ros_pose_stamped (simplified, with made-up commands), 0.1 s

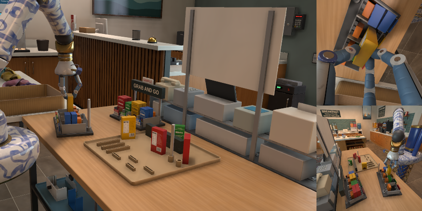R 426 276 158, 3 -1 -100, -96 26 -3, 15, tips 0 -26 148, 8 6 147, -9 6 146. Base. Camera -60 -1055 491, 57 78 -25, 81 -58 5
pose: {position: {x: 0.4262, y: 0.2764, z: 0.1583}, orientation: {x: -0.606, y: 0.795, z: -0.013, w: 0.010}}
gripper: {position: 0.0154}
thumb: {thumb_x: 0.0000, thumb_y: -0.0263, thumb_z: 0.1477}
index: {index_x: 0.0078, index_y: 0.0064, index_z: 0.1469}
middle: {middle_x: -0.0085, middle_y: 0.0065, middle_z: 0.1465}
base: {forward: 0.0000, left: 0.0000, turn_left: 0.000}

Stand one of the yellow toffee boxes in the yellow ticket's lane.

pose: {position: {x: 0.4269, y: 0.2759, z: 0.1555}, orientation: {x: -0.606, y: 0.795, z: -0.013, w: 0.011}}
gripper: {position: 0.0006}
thumb: {thumb_x: 0.0000, thumb_y: -0.0125, thumb_z: 0.1427}
index: {index_x: 0.0032, index_y: -0.0021, index_z: 0.1427}
middle: {middle_x: -0.0035, middle_y: -0.0019, middle_z: 0.1423}
